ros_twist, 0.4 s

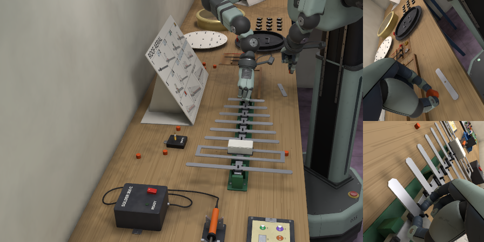R 457 35 854, 4 -9 -100, 70 71 -4, 5, tips 15 25 91, 15 50 91, 6 37 56, -8 35 50. L 256 52 923, -1 1 -100, 49 87 0, 4, tips 13 -28 104, 13 -50 105, 6 -38 53, -8 -36 47. Base. Camera 1447 1110 1638, -47 -72 -51, -82 57 -5

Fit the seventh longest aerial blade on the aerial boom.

right_twist: {linear: {x: 0.000, y: 0.000, z: 0.000}, angular: {x: 0.00, y: 0.00, z: 0.00}}
right_gripper: {position: 0.003}
right_thumb: {thumb_x: 0.000, thumb_y: -0.007, thumb_z: 0.005}
right_index: {index_x: 0.000, index_y: 0.005, index_z: 0.002}
right_middle: {middle_x: 0.000, middle_y: 0.000, middle_z: 0.000}
right_ring: {ring_x: 0.000, ring_y: 0.000, ring_z: 0.000}
left_twist: {linear: {x: 0.000, y: 0.000, z: 0.000}, angular: {x: 0.00, y: 0.00, z: 0.00}}
left_gripper: {position: 0.000}
left_thumb: {thumb_x: 0.000, thumb_y: 0.000, thumb_z: 0.000}
left_index: {index_x: 0.000, index_y: 0.000, index_z: 0.000}
left_middle: {middle_x: 0.000, middle_y: 0.000, middle_z: 0.000}
left_ring: {ring_x: 0.000, ring_y: 0.000, ring_z: 0.000}
cmd_vel: {linear: {x: 0.000, y: 0.000}, angular: {z: 0.000}}
